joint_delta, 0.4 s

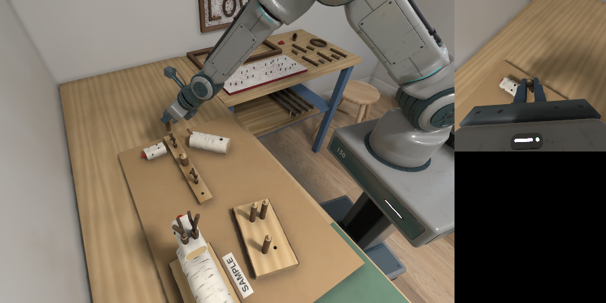R joints 19 45 -13 100 20 -8 -5, 637 -357 134, 52 -47 -72, -66 -75 1, 13. Torso joints 538. Camera 656 283 619, -23 -65 -72, -94 33 1

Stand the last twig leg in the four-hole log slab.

R484372522618492388475487
